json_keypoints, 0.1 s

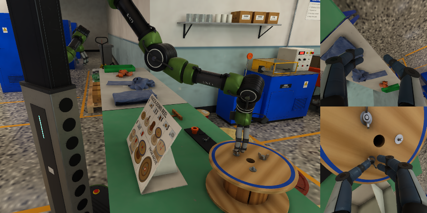R 153 -782 976, -21 -7 -98, -92 -33 22, 14, tips 0 -15 145, 12 16 146, -12 15 147. L 365 421 1157, 21 15 -97, -20 97 11, 46, tips 0 32 146, 12 -31 146, -12 -31 146. Base. Camera -558 -887 1385, 78 51 -36, 55 -83 1
{"right": {"points": [178.4, -772.9, 1093.2, 168.7, -776.0, 972.4, 137.7, -787.0, 979.9], "thumb": [0.0, -15.3, 145.3], "index": [11.5, 15.9, 146.4], "middle": [-11.5, 15.0, 146.6]}, "left": {"points": [340.3, 402.9, 1272.7, 358.4, 453.0, 1160.3, 371.5, 389.1, 1153.1], "thumb": [0.0, 31.9, 145.8], "index": [11.5, -30.9, 146.1], "middle": [-11.5, -30.9, 146.1]}, "base": [0.0, 0.0, 0.000]}

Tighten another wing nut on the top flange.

{"right": {"points": [169.1, -756.1, 1106.0, 163.7, -766.2, 985.5, 146.6, -792.4, 992.8], "thumb": [0.0, -13.8, 144.9], "index": [11.5, 16.6, 146.1], "middle": [-11.5, 14.1, 146.4]}, "left": {"points": [340.5, 403.0, 1272.7, 358.6, 453.1, 1160.2, 371.7, 389.0, 1153.0], "index": [11.5, -31.0, 146.1], "middle": [-11.5, -31.0, 146.1]}, "base": [-0.1, -0.1, 0.000]}
